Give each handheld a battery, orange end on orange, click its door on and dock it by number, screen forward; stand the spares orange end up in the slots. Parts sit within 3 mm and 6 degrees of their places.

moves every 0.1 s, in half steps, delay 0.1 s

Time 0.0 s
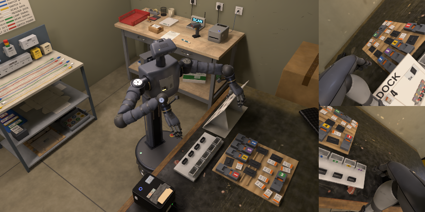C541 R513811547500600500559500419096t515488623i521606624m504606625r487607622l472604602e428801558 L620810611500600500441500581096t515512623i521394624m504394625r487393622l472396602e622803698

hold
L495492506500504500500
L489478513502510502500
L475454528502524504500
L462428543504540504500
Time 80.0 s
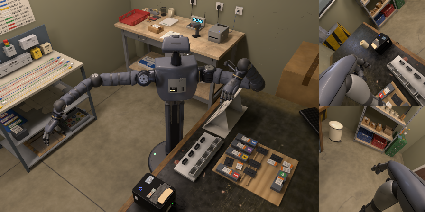C541 R326812533511599489424501435096t515488623i524606624m506606625r490540566l479539559e381765622 L589755551500600500572500570058t515503625i515405626m506456575r491460566l479461560e649765600

L578590501502494502500t500491491i501514483
L586604502502494502500t501488483i501511486
L586612502500494502500t501490486i501510492
L584612502500494500500t501488491i501510498
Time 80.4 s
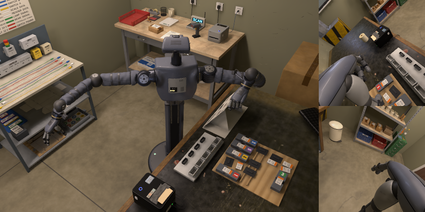C541 R326812533511599489424501435096t515488623i524606624m506606625r490540566l479539559e381765622 L605773551499600501569500572035t516489616i516422610m506456575r491460566l479461560e657771621

L582612499500494500500t500489497i500505500
L582614499502494502500t500492499i500502500
L582616499502494502500t500498499i501506498m500500499r500499499l500500499
L582616499500494500500t499504500i500502500r500499500
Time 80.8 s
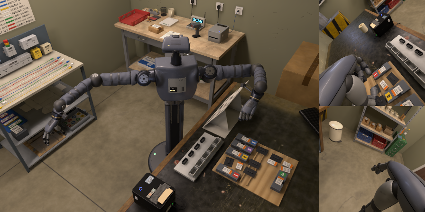C541 R326812533511599489424501435096t515488623i524606624m506606625r490540566l479539559e381765622 L622798551498600502566500575018t517476607i517430608m506456575r491460566l479461560e658764642

L582616499500494500500t500499500i500501500
L580616501500494500500t501495499i501504499
L578616501500494500500t501487496i502512495m500500497r499500497l500499498
L578618501500496500500t500499500i500501500m500500501r499500500l500500501
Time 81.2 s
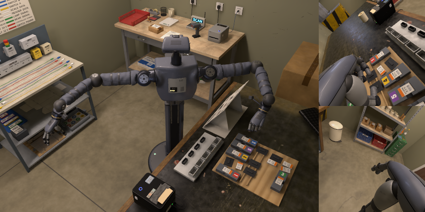C541 R326812533511599489424501435096t515488623i524606624m506606625r490540566l479539559e381765622 L640823551497600502563500578015t517475606i517434607m506456574r491459566l479461559e658763645

L576620499500496500500i499495502l500500501
L574618501500494500500t500505502m500500502r500500502
L566610500
L556596501500496500500
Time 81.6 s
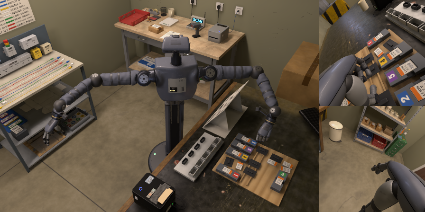C541 R326812533511599489424501435096t515488623i524606624m506606625r490540566l479539559e381765622 L656848551496600502560501580013t517473606i517434608m506457574r490460566l478461559e658770638

L540568500i500499500
L526542500
L512518499
L502506500
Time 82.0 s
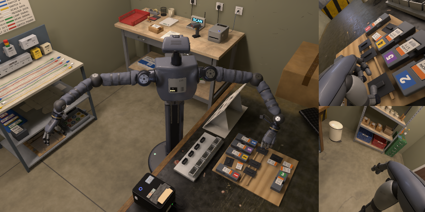C541 R326812533511599489424501435096t515488623i524606624m506606625r490540566l479539559e381765622 L666864551495600503558501581015t517474606i517432608m506457574r490460566l478461560e657780632

hold
hold
L500508500502498500500
L500516498
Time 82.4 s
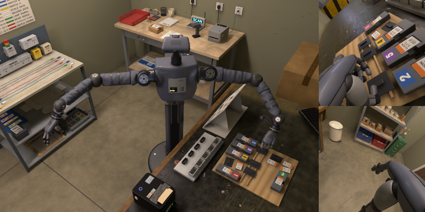C541 R326812533511599489424501435096t515488623i524606624m506606625r490540566l479539559e381765622 L666864552495600502558501581015t517474606i517432608m506457574r490460566l478461560e657780632

L500526498
L500532498500500498500e497512484
L502532500
L500526500t500496500i500504500
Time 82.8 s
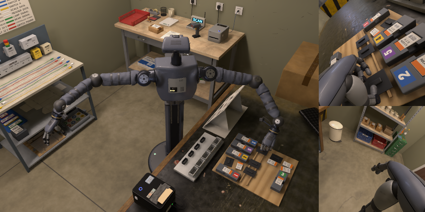C541 R326812533511599489424501435096t515488623i524606624m506606625r490540566l479539559e381765622 L666870551496600504558500582015t517474606i517432608m506457574r490460566l478461560e657783630

L500520502t500495500i500505500
L500512500i500505500
L500506500i500505500
Lt500499500i500505500
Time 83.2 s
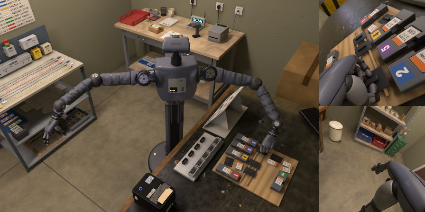C541 R326812533511599489424501435096t515488623i524606624m506606625r490540566l479539559e381765622 L666874551496600503558499582008t517470607i518436608m506457574r490460566l478461560e656785628

Lt500498500i500505500
Lt500497500i500505500
Lt500496500i500503500
Lt501498498i501504497m500500499r500500499
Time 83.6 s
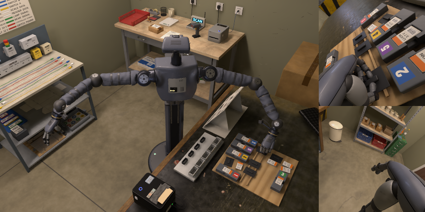C541 R326812533511599489424501435096t515488623i524606624m506606625r490540566l479539559e381765622 L666874551496600503558499582004t517467607i518441609m506457574r490460566l478461560e656785628

Lt501493496i502508495m500500497r500500497l501500497
Lt501490494i502511493m500500497
Lm500500497r500500497
Lt501488494i502512493m500500497r500500497l501500498
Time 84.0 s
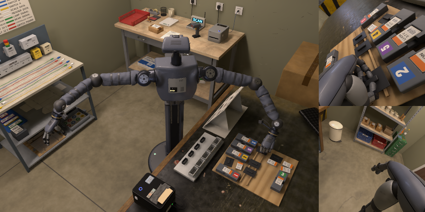C541 R326812533511599489424501435096t515488623i524606624m506606625r490540566l479539559e381765622 L666874551496600503558499582003t518467606i518442608m506457571r490460563l479461557e656785628

L500498500t501490495i502511494m500500497l501499498
L500492500t501492496i502510495m500500497r500500497l500500498
L498482500t501493497i502508496m500500497l500500498
L486466499t500494497m500500497r500499497l500500498
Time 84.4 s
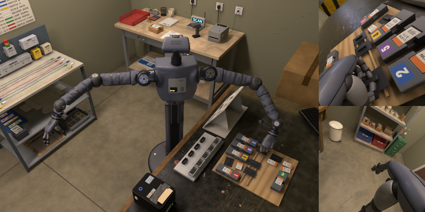C541 R326812533511599489424501435096t515488623i524606624m506606625r490540566l479539559e381765622 L666873551496600503558499582003t518467606i518442608m506457567r490460560l479460555e656785628

L468452497t500495498i501507497m500500497l500499498
L442448495500502500500i501506497r500499498l500499498
L419450491500502502500t500496498m500499498r500499498
L401460489498504502500i501506497l500499499
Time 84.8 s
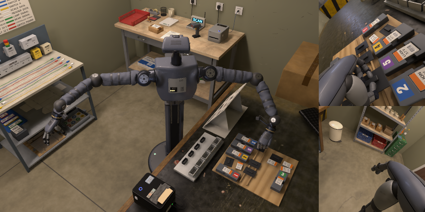C541 R326812533511599489424501435096t515488623i524606624m506606625r490540566l479539559e381765622 L657864550496600503558499581003t518467607i519442609m506457564r490459557l478459552e658779632

L393472488m500499499r500499499
L397484489500502502500
L411490490500502502500i501505497
L434496492t500497498m500500501
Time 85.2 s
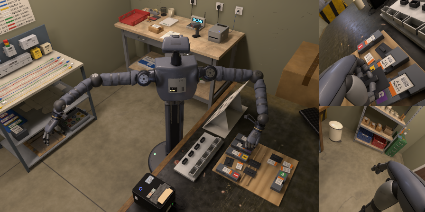C541 R326812533511599489424501435096t515488623i524606624m506606625r490540566l479539559e381765622 L635858548496600503560501580003t518467606i519442609m506455563r490458556l478459551e658775635

L460500494498502502500
L482502498
Lr499500501
hold
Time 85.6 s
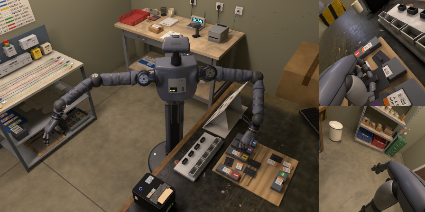C541 R326812533511599489424501435096t515488623i524606624m506606625r490540566l479539559e381765622 L628858547495600502561502579003t518467606i519442608m506455564r490458556l478459551e658776634

L500500500
L500502502
L501506508
L506512519500498500500
L509520529
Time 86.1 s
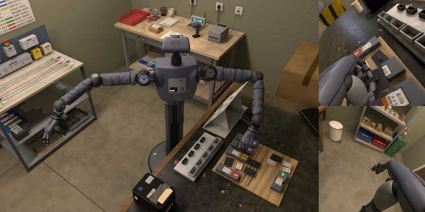C541 R326812533511599489424501435096t515488623i524606624m506606625r490540566l479539559e381765622 L628859548495600502561502580003t518467606i519442608m506455564r489458557l478459551e658776634

L511526539498498502500
L512528543
L512530543498498502500
L509528533
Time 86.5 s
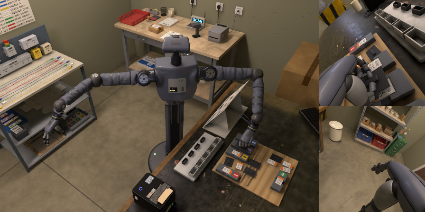C541 R326812533511599489424501435096t515488623i524606624m506606625r490540566l479539559e381765622 L630864556494600501559503580003t518467606i519442608m506455564r489458557l478459551e658773638

L506524521
L503518508
L502512502
hold
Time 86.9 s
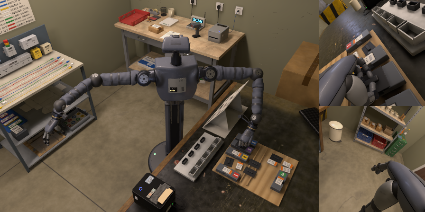C541 R326812533511599489424501435096t515488623i524606624m506606625r490540566l479539559e381765622 L631869560494600500559504581003t518467606i519442608m506455564r489458557l478459551e658773639

hold
L500510500
L500516500
L500520502
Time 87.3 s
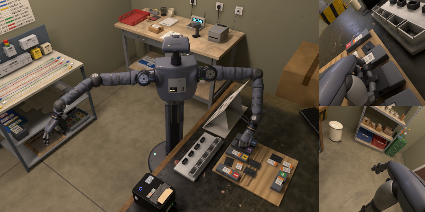C541 R326812533511599489424501435096t515488623i524606624m506606625r490540566l479539559e381765622 L631870560494600500559504581003t518467606i519442608m506455564r489458557l478459551e658773638

L500522502
L500522500
L500522500
hold
L498522500
R504498496
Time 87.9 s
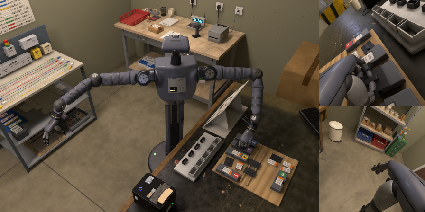C541 R326812533511599489424501435096t515488623i524606624m506606625r490540566l479539559e381765622 L631870560494600499559504581003t518466605i519441607m506455564r489458557l478459551e658774638

hold
R504498496t500503501i500492501m500496500 Lt500496499i500507498m500500501l501500501
R516498497502496498500t500511501i500484501m500488500 Lt501490496i502512495m500500502r500500501
R536496497503490494500t500511501i500486501m500488500 L498520498t502485493i503517491m500500501
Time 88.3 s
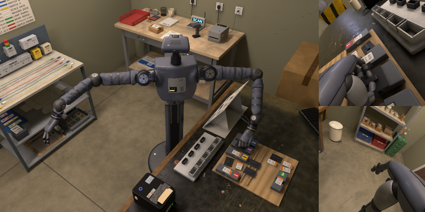C541 R326812533511599489424501435096t515490624i524600625m506604625r490540566l479539559e381765623 L631870560494600499559504581003t517466605i518441607m506455564r489458557l478459552e658774638

R569492496503478488500t500512500i500488500m500488500 L498512500t502484493m500500499r500499499
R597488497503468484500t500511500i500488500m500488500 L498500502i502517491l500500499
R621486499506462480500t500512500i500489500m500488500 L496476500t502484492m500500498r500499498
R634486502506456476500t500512500i500495500m500488500 L492450499498504502500
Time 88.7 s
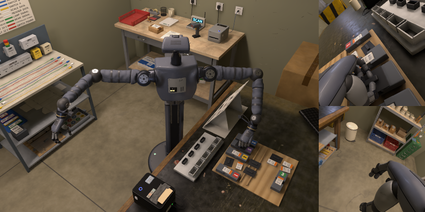C541 R342811533521598495437509423064t515506624i524582625m506587625r490540566l479539559e382758626 L631870560494600500559503581003t517466606i518442608m506455564r490457557l478459552e658773638

R638488504504454474500t500504500i500497500m500495500 L480430500490514501500
R638490504505452472500t500503500m500496500 L462426501484524503500
R638490502502452474500t500498500i500499500m500499500 L442432499477536506500
R641492501500450474500t500507499i499496499m500496499r500500499l500500499 L430442500473546508500
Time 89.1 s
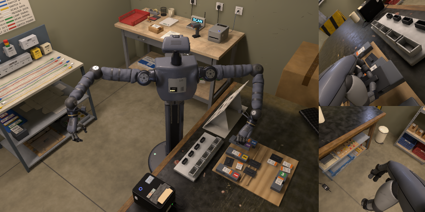C541 R372808535538592508469521407050t515513625i524578625m506579625r490540566l479539559e382755630 L625856560492599493569511572003t518467607i518442609m506455563r490457556l478459551e658767642

R643494501496450476500t500503500i500499500m500499500r500500501l500499500 L424450499469552507500
R644494501492448475500t500507500i500497500m500496500r500500499l500500499 L422456499467552507500
R642496503490448475500t500499500i500501500m500501500r500500501l500500501 L420460499467552507500
R643496501490448475500t500499500i500501500m500501500 L420462499467554507500t501483490i504517488
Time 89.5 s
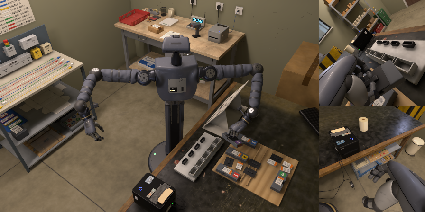C541 R403806536547586521508520402042t515518624i524576625m506575625r490540565l478539559e382758629 L609846559481595475589527537003t518467607i518442609m506455563r490457556l478459551e658766643

R643498501488448475500 L420466497467554509500
R643498501486450475500 L422468497467552509500
R644500503484450474500 L424470497467552507500
R644500503480450474500 L424470497467554507500
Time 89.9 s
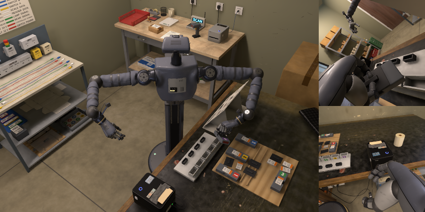C541 R433806537551579533546507412045t515517624i524577625m506577625r490540566l478539560e381768621 L591838558464586464593536493003t518467607i518442609m506455563r490457556l478459551e658772638

R642500503478452472500 L422472497469554507500e493538445
R640500503476452472500 L422474495469552507500
R642502505476452472500 L422476493467552507500
R642502505476452472500 L424482495467552507500
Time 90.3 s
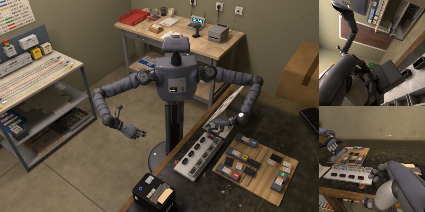C541 R464806538553575540574482435045t515517624i524577625m506577625r490540566l478539560e386784606 L573832557445575463580533450003t518467607i518442609m506455563r490457556l478459551e657780626

R642502505475454470500 L430486496471548507500
R642504503473456469500e586576413 L440490497475542506500
R642508505473456467500e598568418 L456494496482530504500
R642508507471458465500e611564424 L474496498490518503500
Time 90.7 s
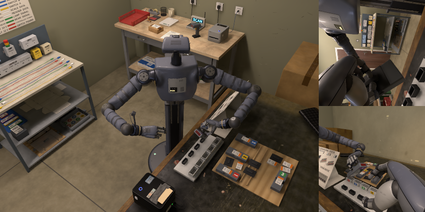C541 R494806539554571545584455469045t515517624i524577625m506577625r490540566l478539560e402802588 L559829556430565469556523421003t518467607i518442609m506455563r490457556l478459551e651789612

R642510507469458465500e623558429 L488498501
R640510507469458465500e632546434 L498498502498502500500
R628508506473462467500e631530446
R610508506476468472500e618516458
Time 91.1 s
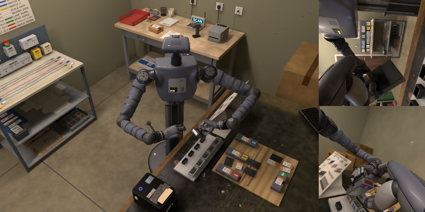C541 R524808540557566548573432507045t515517624i524577625m506577625r490540566l478539560e428814572 L556829556428564471552521417003t518467607i518442609m506455563r490457556l478459551e649792608

R578506505484478480500e587506472
R546502502489486489500e554500483
R520500502495494493500e525498492 L498498502
hold
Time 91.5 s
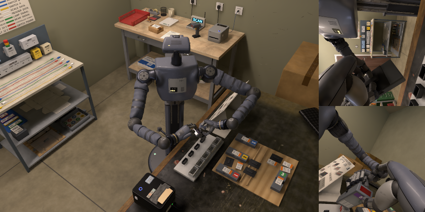C541 R540809541558564550561425525045t515517624i524577625m506577625r490540566l478539560e447816565 L556829556428563471552521417003t518467607i518442609m506455563r490457556l478459551e649791608

hold
R498500500
hold
hold
R504506502502498500500
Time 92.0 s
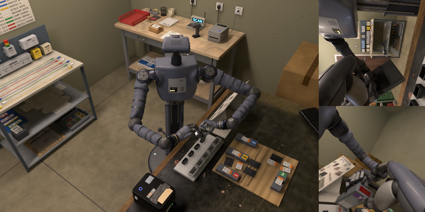C541 R540809541559564550561425525045t515517624i524577625m506577625r490540566l478539560e448816565 L556829556428563471552521417003t518467607i518442609m506455563r490457556l478459551e649791608

R510516505506498501500
R519526510510496501500
R523532512510496501500
R523528514506496501500
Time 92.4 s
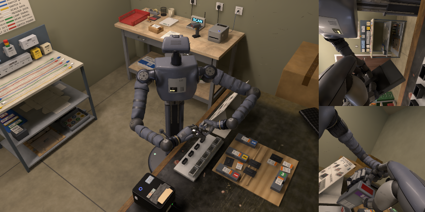C541 R542813542558561554560424523045t515517624i524577625m506577625r490540566l478539560e451817565 L556829556428564471552521417003t518467607i518442609m506455563r490457556l478459551e649791608

R519522516t500504500i500496500m500496500
R513514513t500505500i500495500m500495500
R507508509t500505500i500495500m500495500
Rt500504500i500495500m500495500
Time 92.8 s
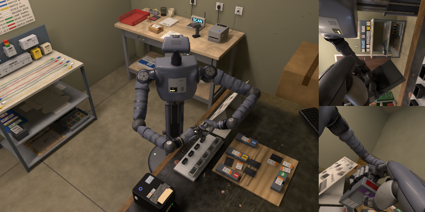C541 R546817545557561556560423522037t515520624i524573625m506573625r490540566l478539560e454820567 L556829556428563471552521417003t518467607i518442609m506455563r490457556l478459551e649791608

Rt500504500i500495500m500495500
Rt500504500i500495500m500495500
Rt500504500i500495500m500495500
Rt500504500i500495500m500495500
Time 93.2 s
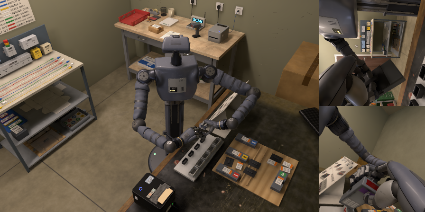C541 R546818545557561556560423522027t515525624i524567625m506567625r490540566l478539560e454820567 L556829556428563471552521417003t518467607i518442609m506455563r490457556l478459551e649791608

Rt500499500i500498500m500498500
Rt501514496i499494498m500494497r500500498l501500499
Rt503529490i498488496m500488495r500500497l501500497
Rt504539483i497483493m499483492
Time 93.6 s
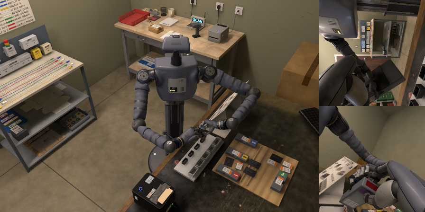C541 R546818545557561556560423522023t515526624i524564625m506565625r490540565l479539559e454820567 L556829556428564471552521417003t518467607i518442609m506455563r490457556l478459551e649791608

Rt504537484i498482493r500500497l501500497
Rt504537484i498481493m499482492r500500497l501500497
Lt500483490
Rr500500497l500500498
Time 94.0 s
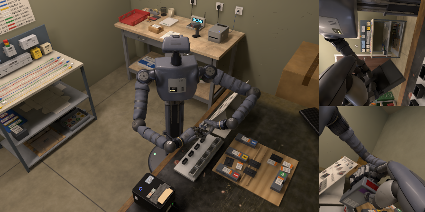C541 R546818545557561556560423522021t515528624i524564625m507564625r490540562l479539555e454820567 L556829556428564471552521417003t518466607i518442609m506455563r490457556l478459551e649791608

R498498502l500500498
hold
Rt505537483r500501497l500501498
R500498500
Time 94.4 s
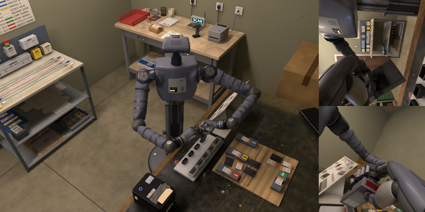C541 R546818545557561555560424522021t515528624i524564625m507564625r490540559l479539553e454820567 L556829556428564471552521417003t518466607i518442609m506455563r490457556l478459551e649791608

hold
Lt500491496i502510495
Rm498481491r500501499l500501499 L500500502498500502500t499500500i500501500
Lt500502500i500499500
Lt500503500i500497500
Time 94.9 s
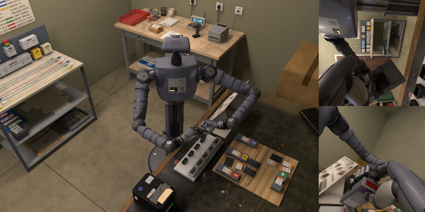C541 R546818545557561555560424522021t515528624i525564625m507565625r490541557l478541552e454820567 L556829556428563471552520417003t517467607i518442609m506455563r490457556l478459551e649791608

Rr499502499l500501500 Lt500504501i499496499
Lt500507500i499491499m500501503r500501502l500501502
R498498498502504502500 L502498500t500506500m500500506r500500504l500501504
R497496492500508504500 L508492503m500500506r500501504l500501503
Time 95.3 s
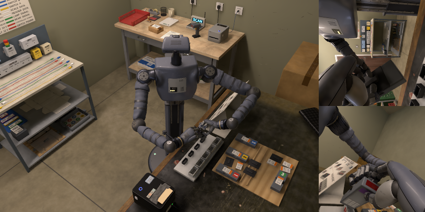C541 R546818545557561555560424523021t515528624i524564625m506564625r490543556l478542551e454820567 L556829556428563470552520417011t517472607i518437608m506456564r490457557l478459552e650791609

R491496483499516506500 L524484506502496498500t500499500i500499500m500500506l501501505
R488494473499528512500 L539478508506492499500m500501505r500503504l501501504
R485498463496538518500 L560482499512482497500m500501504r500502504l501501504e522464540
R482498454496546522500 L577492487521466494500
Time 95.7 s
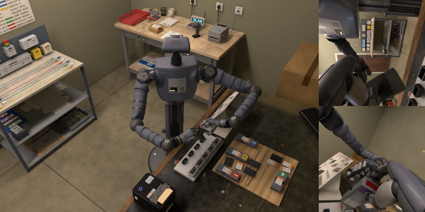C541 R545818541559565548567428515021t515528624i524564625m506564625r490543556l478542551e449820568 L561826557429564470554522419015t517474607i517432608m506456572r490459562l478461557e652789612

R480502450496552524500e433478506 L593508474529452493500r500500502
R480506450496554524500 L604526463537440491500r500500502
R483508448496552524500 L608540456541434490500
R485512448496552526500 L609548452541434490500
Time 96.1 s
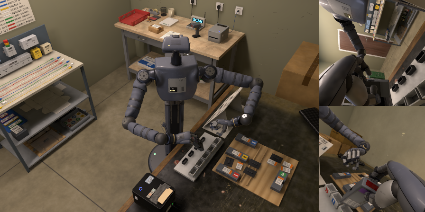C541 R541819530560577524580441490021t515528624i524564625m506564625r490543556l478542551e436815569 L581828551444574463578532447014t517473607i517432608m506457574r490460565l479461559e656781623

R485514446494552526500 L607552449541432490500
R485518448494552526500 L609554450541432490500
R484518452494550522500 L609556450541432490500
R488518457496544520500 L609558450541432488500
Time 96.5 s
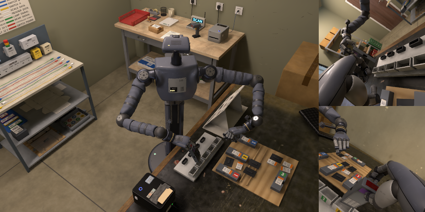C541 R538823518548588500581455461021t515528624i524564625m506564625r490543556l478542551e428807567 L605839541468589467594534501014t517473607i517432608m506457574r490460566l479461559e657779627

R491518465497534516500 L607562447539434487500
R494512475497524510500 L605566447539436487500e491510463
R497508488499514506500 L599566451537440489500
L588560456533446489500
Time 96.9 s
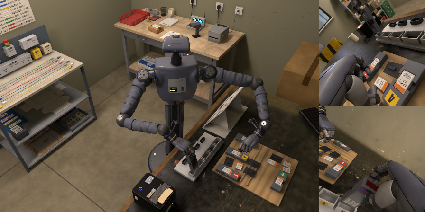C541 R535827510537592486573463442021t515528624i524564625m506564625r490543556l478542551e430807566 L629853531487598485582519554014t517473607i517432608m506457574r490460566l479461559e656782622

L567550466525458490500
L542534476515472493500
L521518488509484495500
hold
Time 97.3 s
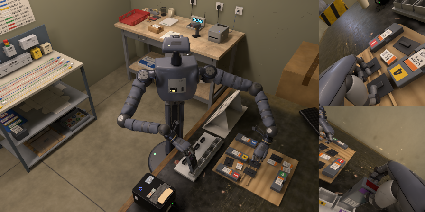C541 R535827509535593486572464440021t515528624i524564625m506564625r490543556l478542551e430807566 L645864524494600502561502579014t517473607i517432608m506457574r490460566l479461559e652786612

hold
hold
L500500500
hold
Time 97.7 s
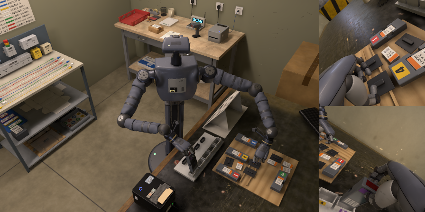C541 R535827509535593486572464441021t515528624i524564625m506564625r490543556l478542551e430807566 L646865524496600503559500581014t517473607i517432608m506457574r490460566l479461559e652786611

R498508502498500496500
R498516502497502494500
R498518502
R498512502
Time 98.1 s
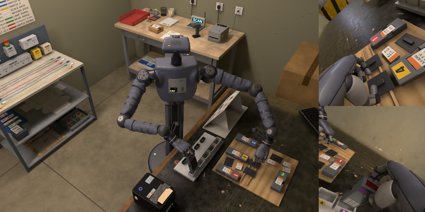C541 R535830509537591484570461440021t515528624i524564625m506564625r490543556l478542551e430809567 L646865524496600503559500581014t517473607i517432608m506457574r490460566l479461559e652786611

R492508501500500498500
R488504501
R486500501
R488498499500500502500
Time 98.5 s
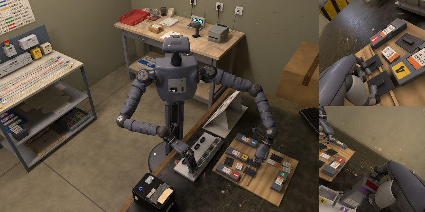C541 R533831509538591484570460440021t515528624i524564625m506564625r490543556l478542551e429810569 L646865524496600503559500581014t517473607i517432608m506457574r490460566l479461559e652786611

R502500496503500510500
R521504492506498519500
R533506491508498523500
R537508493506498527500
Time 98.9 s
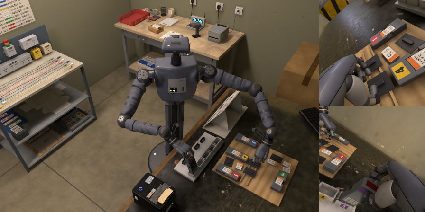C541 R535832508530594487574468440021t515528624i524564625m506564625r490543556l478542551e431808566 L646865524496600503559500581014t517473607i517432608m506457574r490460566l479461559e652786611

R537508495504500524500
R532508497502500520500
R520504498501500512500
hold
